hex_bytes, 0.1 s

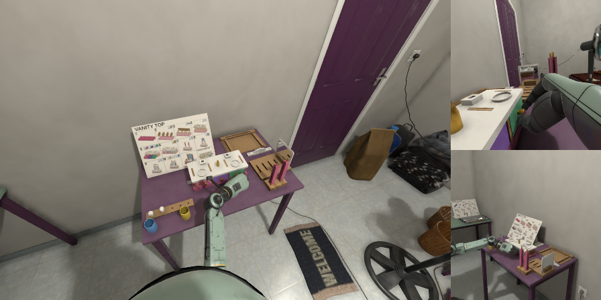R 71 752 585, 7 62 78, 92 -34 19, 4, tips 20 39 148, 22 71 150, 8 54 76, -14 51 67. Base. Head -23 43. Camera 805, 0 69 73, 100 0 0

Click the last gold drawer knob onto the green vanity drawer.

804801806800800800FFF7F37D18087F782D80C800800800800800800800800800800800
